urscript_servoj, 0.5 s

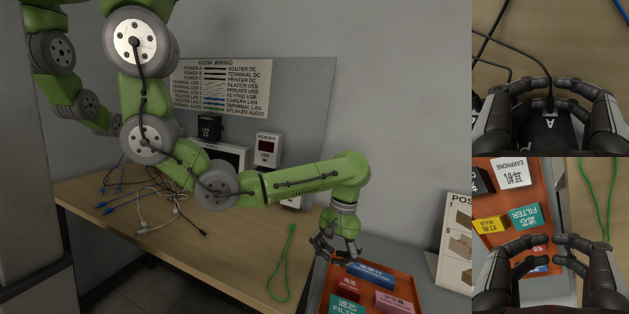R joints 57 2 38 64 135 130 -3, 339 -574 922, 5 0 -100, 17 99 0, 3, tips 19 -9 131, 18 10 130, -18 9 131, -18 -9 130. L joints 23 33 15 43 148 106 34, 604 409 894, 7 0 -100, 0 100 0, 4, tips 19 11 129, 18 -9 129, -18 -12 129, -18 13 129. Torso joints 815. Base. Camera -247 -582 1336, 85 46 -28, 49 -87 6
servoj([0.9897, 0.0421, 0.6704, 1.1219, 2.3594, 2.2679, -0.0579]) # right
rq_move(249) # right
set_thumb([0.019, -0.009, 0.131]) # right
set_index([0.018, 0.010, 0.130]) # right
set_middle([-0.018, 0.009, 0.131]) # right
set_ring([-0.018, -0.009, 0.130]) # right
servoj([0.3989, 0.5780, 0.2686, 0.7434, 2.5883, 1.8456, 0.5896]) # left
rq_move(246) # left
set_thumb([0.019, 0.011, 0.129]) # left
set_index([0.018, -0.009, 0.129]) # left
set_middle([-0.018, -0.012, 0.129]) # left
set_ring([-0.018, 0.013, 0.129]) # left
set_torso([0.815])
set_base([0.000, 0.000, 0.0000])

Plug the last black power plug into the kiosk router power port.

servoj([0.9929, 0.0389, 0.6730, 1.1244, 2.3595, 2.2698, -0.0617]) # right
rq_move(250) # right
set_thumb([0.019, -0.010, 0.130]) # right
set_middle([-0.018, 0.009, 0.130]) # right
set_ring([-0.018, -0.010, 0.130]) # right
servoj([0.3980, 0.5658, 0.2871, 0.7547, 2.5746, 1.8722, 0.5766]) # left
rq_move(214) # left
set_thumb([0.019, 0.018, 0.131]) # left
set_index([0.018, -0.018, 0.131]) # left
set_middle([-0.018, -0.018, 0.131]) # left
set_ring([-0.018, 0.018, 0.131]) # left
set_base([0.000, 0.000, 0.0005])
